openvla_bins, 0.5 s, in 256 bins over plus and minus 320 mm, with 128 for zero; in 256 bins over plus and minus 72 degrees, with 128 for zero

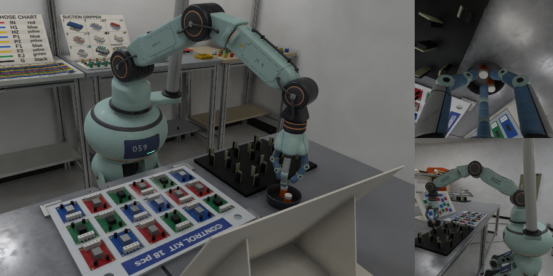R 224 115 949, -5 91 40, 61 35 -72, 27, tips 0 -21 147, 19 11 147, -19 11 147. Base. Camera 528, 5 -91 -40

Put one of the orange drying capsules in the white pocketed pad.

128 136 131 128 128 128 49 128 128 128 128 128 128 128 128 128 128 128 128
